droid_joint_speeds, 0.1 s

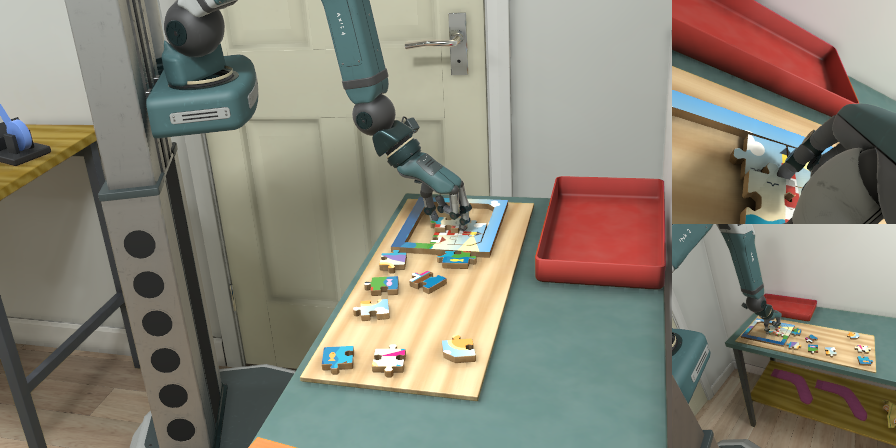R joints 33 49 121 -29 14, 494 -253 35, 12 10 -99, 71 -70 1, 30, tips 16 15 124, 15 76 126, 6 43 69. Torso joints 701. Camera 304 -1659 699, -1 91 -42, 99 -4 -10

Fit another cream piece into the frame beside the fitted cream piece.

[0.00, 0.01, 0.00, -0.01, 0.00, 0.84, 0.000, 0.000, 0.000, 0.000, 0.000, 0.000, 0.000, 0.000, 0.000, 0.000]
